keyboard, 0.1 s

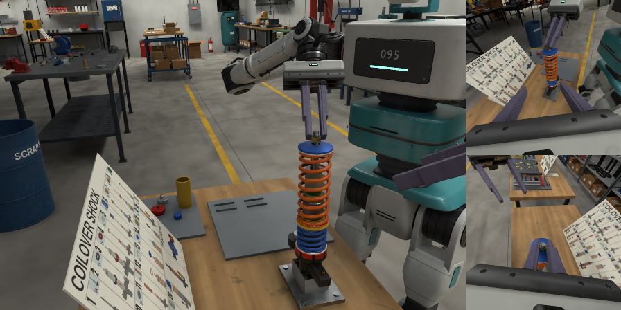R 161 244 721, -7 70 -71, -100 0 9, 18. L 279 247 522, -55 57 61, 74 0 67, 88. Base. Camera 1357, -2 37 93, 100 4 0

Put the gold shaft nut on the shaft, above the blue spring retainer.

R> e1 z18
